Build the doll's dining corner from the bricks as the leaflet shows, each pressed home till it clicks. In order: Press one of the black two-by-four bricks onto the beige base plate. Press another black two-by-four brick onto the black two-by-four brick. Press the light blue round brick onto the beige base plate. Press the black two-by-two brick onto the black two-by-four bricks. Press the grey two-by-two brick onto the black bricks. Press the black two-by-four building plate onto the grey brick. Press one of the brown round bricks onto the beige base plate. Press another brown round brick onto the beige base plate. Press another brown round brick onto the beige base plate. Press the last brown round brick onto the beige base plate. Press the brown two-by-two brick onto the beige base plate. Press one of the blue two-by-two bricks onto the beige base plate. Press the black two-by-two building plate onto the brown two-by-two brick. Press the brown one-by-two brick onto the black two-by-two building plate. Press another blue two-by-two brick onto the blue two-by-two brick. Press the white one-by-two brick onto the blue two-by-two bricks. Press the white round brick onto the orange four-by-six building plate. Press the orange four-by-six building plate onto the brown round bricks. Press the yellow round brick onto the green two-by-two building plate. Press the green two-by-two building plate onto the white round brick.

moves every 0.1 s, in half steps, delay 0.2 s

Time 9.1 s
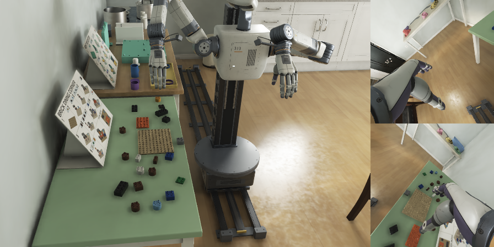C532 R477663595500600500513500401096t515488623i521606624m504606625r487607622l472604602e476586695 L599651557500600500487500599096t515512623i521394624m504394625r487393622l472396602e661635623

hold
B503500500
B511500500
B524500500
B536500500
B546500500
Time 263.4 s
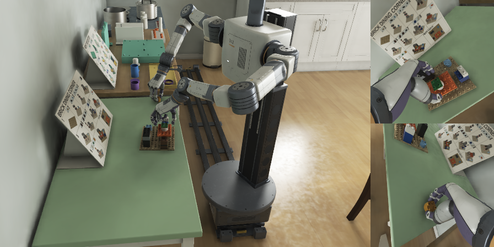C532 R466725670500600500443500418024t515527624i523566625m506566625r490543556l478542551e510628748 L480707577501600505600499501060t515489625i524415625m506413625r490460565l479461558e554638510

Li500498500
L512496500497500499500
L529490501496498500500
L546488502494498501500
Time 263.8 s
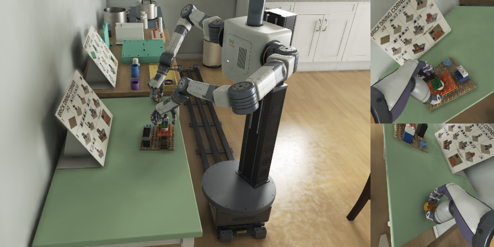C532 R466725670500600500443500418024t515527624i523566625m506566625r490543556l478542551e510628748 L480707577501600505600499501068t515494625i524412625m506412625r490460566l478461559e554638510

L554492504494498501500
Rt504524492 L547502504494498501500e511498491
L525516503
L510524501
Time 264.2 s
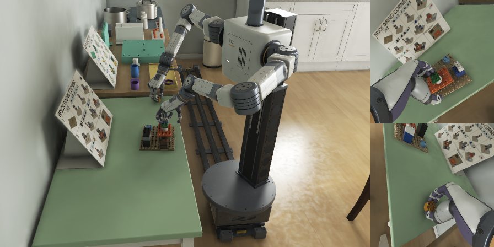C532 R466725670500600500443500418024t515527624i523566625m506566625r490543556l478542551e510628748 L488705577500600501600500502068t515495625i524411625m506412625r490460566l478461559e557637508

L504530500
L506530499
L508534498
L508532498
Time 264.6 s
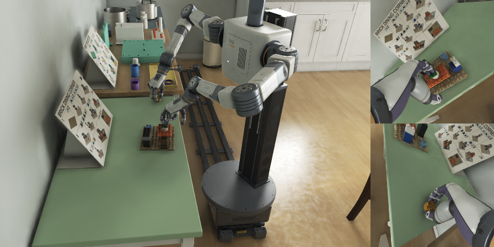C532 R466725670500600500443500418024t517527624i523566625m506566625r490543556l478542551e510628748 L491707578499600500600501502068t515495625i524412625m506412625r490460566l478461559e557639508

Rt501524492 L506532499m500501501
L503522498
L501510497i501501501m500502502
L498496497i501502501
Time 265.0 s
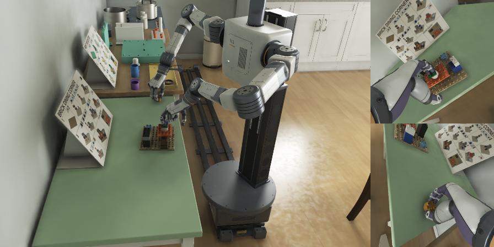C532 R466725671500600500443500418024t517527624i523566625m506566625r490543556l478542551e510628748 L491708578495600500600505502069t515495625i523411625m506410624r490460566l478461559e558641507

L496482498e490474503
L497480499m500502501
hold
Lm500500499
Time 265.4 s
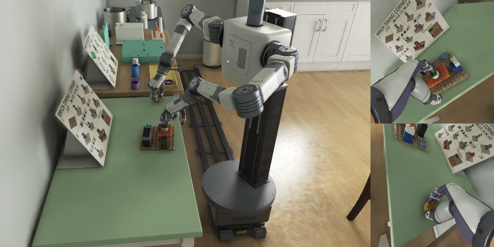C532 R466725670500600500443500418024t516527624i523566625m506566625r490543556l478542551e510628748 L491707578498600500600502502069t515495625i524412626m506411626r490460566l478461559e558639507

Li499499500m500499499
hold
R499496498 L499496498m500499500
R501478495 L504480495
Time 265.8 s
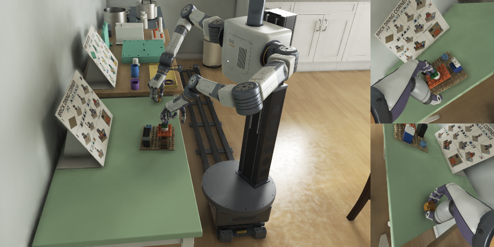C532 R466725670500600500443500418024t516527624i523566625m506566625r490543556l478542551e510628748 L491705578500600500600500502068t515495625i524412626m506412625r490460566l478461559e557637508

R503458482 L510462485
R509446450500504500500 L524446467
R515448416500506500500 L538438447
R517458394500506500500 L547438431e581448453
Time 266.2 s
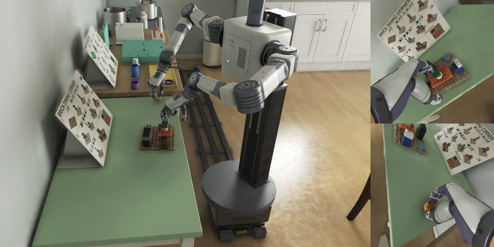C532 R466720668500600500443500418024t516527624i523566625m506566625r490543556l478542551e511627749 L492700576500600500600500502069t515495625i523412626m506412625r490460566l478461559e558635506

R517470386500506500500t500524493 L550442425
R518476384500506500500 L552444424
R518478384498506501500 L550446428
R520478383498506501500 L547452434
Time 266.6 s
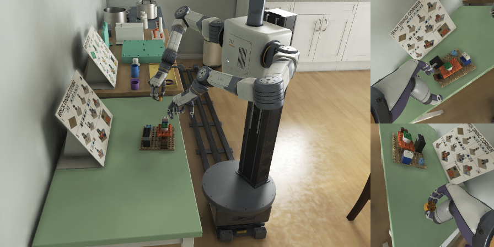C532 R469713648500600500440500420024t515527624i523566625m506566625r490543556l478542551e501630744 L501689563499600500600501502069t515495625i523412626m506412625r490460566l478461559e573626498

R520478383500506500500e390500389 L539462446
R520478383499506498500 L522478468
R517478382500506500500 L508492486
R518478384500506500500
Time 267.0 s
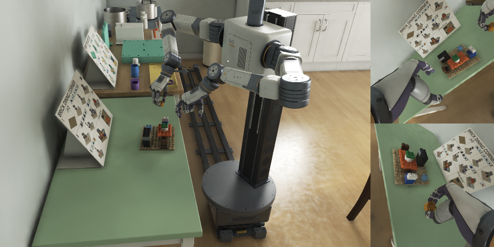C532 R473708626500600500437500423024t514527625i523565625m506566625r490543556l478542551e480632726 L509680551499600500600501502069t515495625i523412626m506412625r490460566l478461559e591621493

R518478384500506500500e437500363 L498500501
R520478383498506501500e450496364
R520478383498506501500t503524492e463498363
R521482384498506501500e476500365
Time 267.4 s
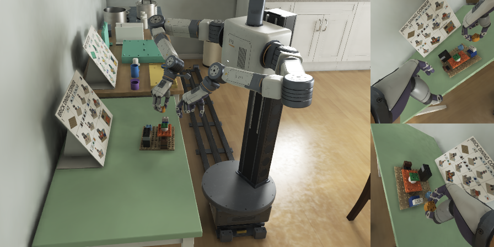C532 R476705606500600500434500425024t514527625i523565625m506566625r490543556l478542551e465632701 L510680550500600500600500502069t515495625i523412626m506411625r490460566l478461559e594621492

R517488394500506500500e488504376
R513504417e495508407
R508518448e500512442
R504518476 Le502496499
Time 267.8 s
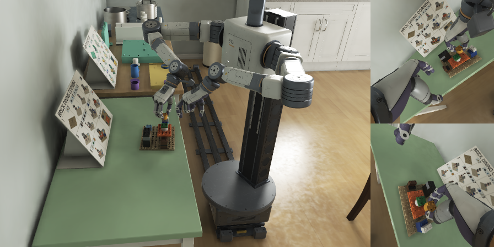C532 R480701582500600500431499428024t515527625i523565625m506566625r490543556l478542551e460631675 L510680550500600500600500502069t515495625i523412626m506411625r490460566l478461559e594621493

hold
hold
hold
hold
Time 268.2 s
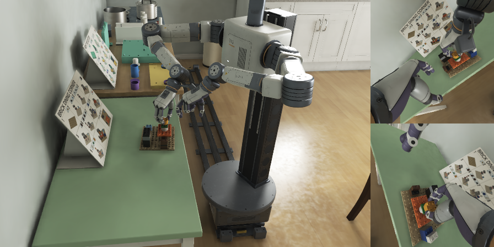C532 R481704577500600499430499428024t515527625i523565625m506566625r490543556l478542551e460633666 L510679550500600500600500502069t515495625i523412626m506411625r490460566l478461559e594620493

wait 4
R499500498499500498500
R496502498500500496500
hold
R499504498
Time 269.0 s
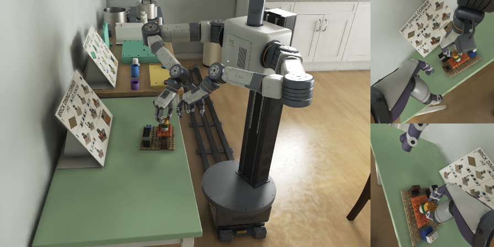C532 R481704577500600499430499428024t515527625i523565625m506566625r490543556l478542551e460633667 L510680550500600500600500502069t515495625i523412626m506411625r490460566l478461559e594620493

R500506500
R500506500
R500506500
R500508500
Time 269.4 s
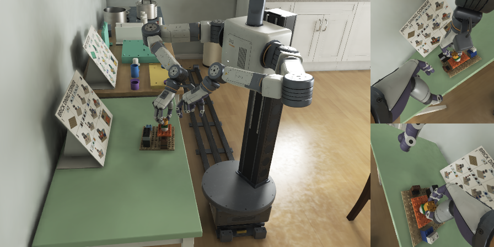C532 R481705577502600499430500428024t515527625i523565625m506566625r490543556l478542551e460633667 L510680551500600500600500502069t515495625i523412626m506411625r490460566l478461559e594620493

R500512500
R500516500
R500522500
R498528501
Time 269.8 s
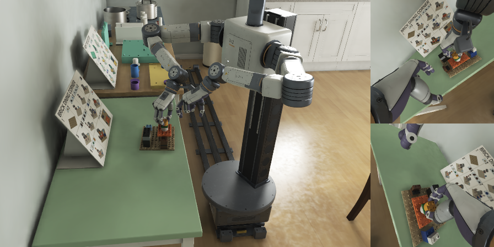C532 R481706577501600499430500428024t515527625i523565625m506566625r490543556l478542551e460634667 L510680551500600500600500502069t515495625i523412626m506411625r490460566l478461559e594620493

hold
hold
R501512502t502526492m500491498
R499506503
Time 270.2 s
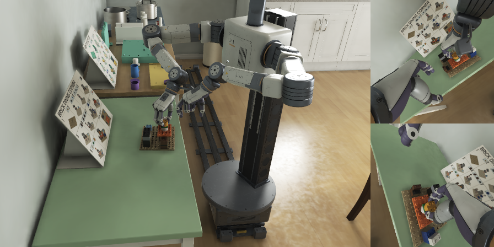C532 R481707577501600498430499428024t515526624i523564625m506565624r490543556l478542551e460635667 L510679551500600500600500502069t515495625i523412626m506411625r490460566l478461559e594620493

R499502503
R500500500 L499500498
R500500500m500490496
hold
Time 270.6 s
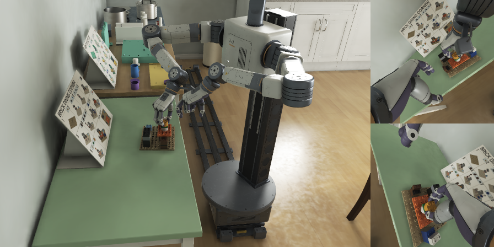C532 R481707577501600499430500428024t515526624i523565625m506566624r490543556l478542551e460635667 L510680551500600500600500502069t515495625i523412626m506411625r490460566l478461559e594620493

hold
Rt501513497i499494499m500495499
R500498500t500501500i500499500m500500501
Rt500498500i500502500m500502500
Rt500496500i500504500m500504500
Rt500490499i500511499m500511499r500499502l500499501
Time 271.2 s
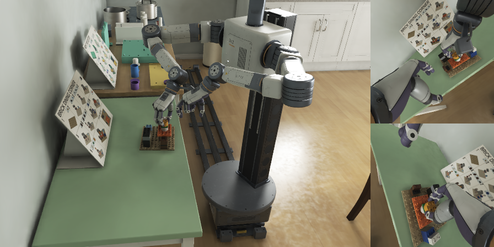C532 R481706577501600499430500428026t515525625i523566626m506567625r490543556l478542551e460635667 L510680550500600500600500502069t515495625i523412626m506411625r490460566l478461559e594620493

Rt500487499i500515499m500515500r501497503l501498505
Rt500491500i500511500m500510501r500499505l500499504
Rt500496500r500499503l501498504
Rr500501505l501499504
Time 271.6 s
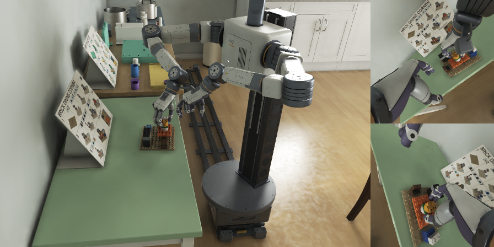C532 R481706577502600499430500428045t515516624i523576625m506577625r490542557l478541552e460635667 L510680550500600500600500502069t515495625i523412626m506411625r490460566l478461559e594620493

Rr500499505l501499504
Rr500499505
hold
Rl500500501
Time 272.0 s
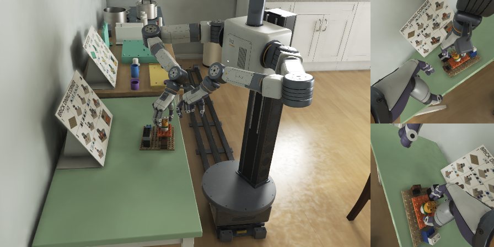C532 R481706577502600499430500428054t515512624i523581625m506581626r490541564l479539558e460635667 L510680550500600500600500502069t515495625i523412626m506411625r490460566l478461559e594620493

hold
R498490504
R492476510
R479462527
R460462550e499464571
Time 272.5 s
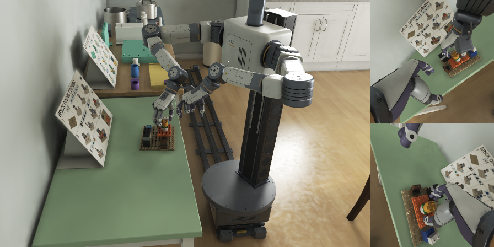C532 R481706577502600499430501428054t515512624i523581625m506581626r490540566l479539560e460635667 L510680550500600500600500502069t515495625i523412626m506411625r490460566l478461559e594620493

R446466573
R438474582501500502500
R434478584
R434482584e527480605
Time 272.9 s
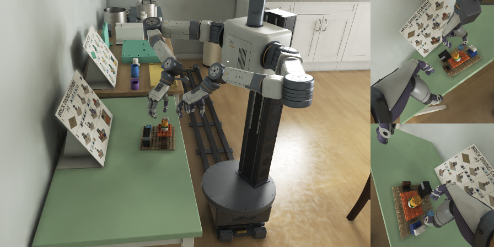C532 R473698587501600499430500428054t515512624i523581625m506581626r490540566l479539560e460629679 L510680550500600500600500502069t515495625i523412626m506411625r490460566l478461559e594621493

R434482584
R436482583
R438484580
R445486571501500502500
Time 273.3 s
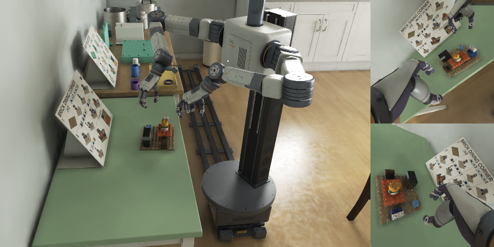C532 R462695601501600499431500428054t515512624i523581625m506581626r490540566l479539560e465626700 L510680550500600500600500502069t515495625i523412626m506411625r490460566l478461559e594620493

R460490553
hold
R494498506
hold
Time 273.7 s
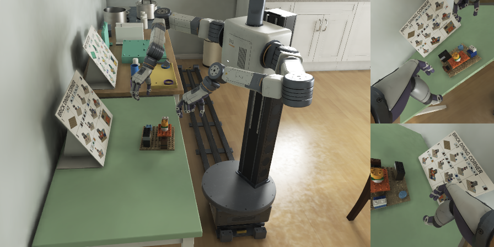C532 R451692615500600500431500428054t515512624i523581625m506581626r490540566l479539560e472625714 L510680551500600500600500502069t515495625i523412626m506411625r490460566l478461559e594620493

hold
hold
hold
hold
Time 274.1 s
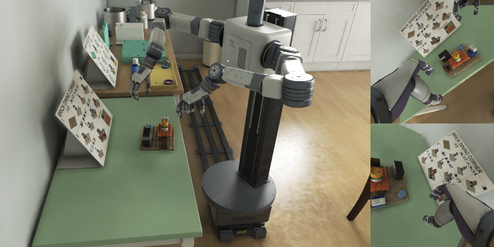C532 R450692616500600500431500428054t515512624i523581625m506581626r490540566l479539560e472625715 L510680550500600500600500502069t515495625i523412626m506411625r490460566l478461559e594620493

hold
hold
hold
hold
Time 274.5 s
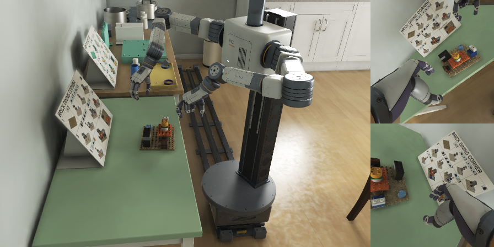C532 R450692616500600500431500428054t515512624i523581625m506581626r490540566l479539560e472625715 L510680550500600500600500502069t515495625i523412626m506411625r490460566l478461559e594620493

hold
hold
hold
hold
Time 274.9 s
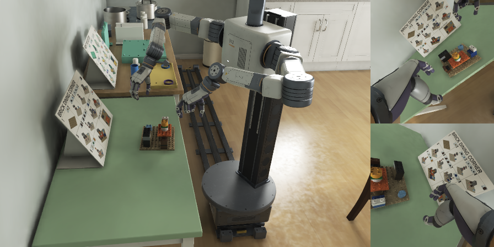C532 R450692616500600500431500428054t515512624i523581625m506581626r490540566l479539560e472625715 L510680550500600500600500502069t515495625i523412626m506411625r490460566l478461559e594620493

done
